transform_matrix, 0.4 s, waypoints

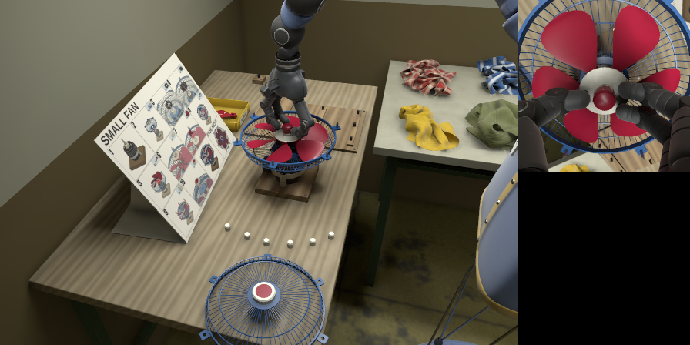R 660 -108 164, 0 0 -100, 89 -46 0, 31, tips 0 -28 158, 15 26 160, -15 26 160. Base. Camera 316 779 782, 34 -70 -62, -91 -41 -4
matrix: 0.459 0.889 0.001 0.660 0.889 -0.459 -0.001 -0.108 0.000 0.001 -1.000 0.164; gripper: 0.031; thumb: 0.000 -0.028 0.158; index: 0.015 0.026 0.160; middle: -0.015 0.026 0.160
base: 0.000 0.000 0.000

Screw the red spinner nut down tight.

matrix: 0.462 0.887 0.000 0.660 0.887 -0.462 -0.001 -0.109 -0.001 0.000 -1.000 0.164; gripper: 0.023; thumb: 0.000 -0.021 0.158; index: 0.015 0.021 0.160; middle: -0.015 0.022 0.160
